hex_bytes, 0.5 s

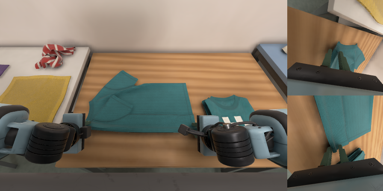R 191 487 202, -1 85 52, 0 -52 85, 22. L -209 485 207, 0 85 53, 1 -53 85, 22. Base. Head 0 54. Camera 512, 0 81 59, 100 0 0

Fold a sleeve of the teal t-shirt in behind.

80074D77D9D97FE803C4F80674B77F9DC800802C59800800800800800
